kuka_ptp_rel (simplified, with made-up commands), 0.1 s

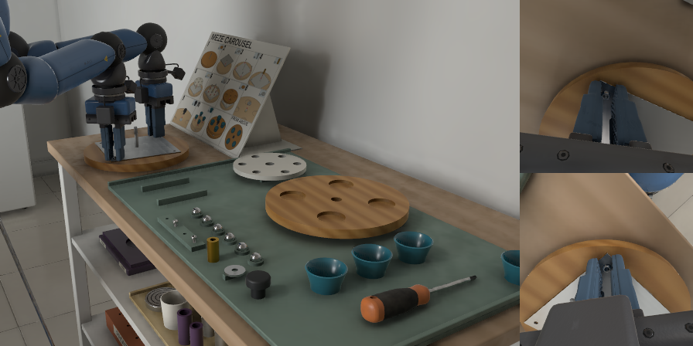R joints -51 14 83 0 -96 167, 357 131 35, 0 0 -100, -90 43 0, 14. L joints 10 7 92 0 -99 -167, 475 282 36, 0 0 -100, 39 -92 0, 14. Torso joints 818. Base. Camera 235 -1126 429, 32 88 -34, 94 -34 0

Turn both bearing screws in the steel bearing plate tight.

R: PTP_REL {A1 0.02, A2 0.02, A3 -0.03, A4 0.01, A5 0.00, A6 -5.76}
R: GRIP(13.9)
L: PTP_REL {A1 0.05, A2 -0.05, A3 0.04, A4 0.02, A5 0.00, A6 5.70}
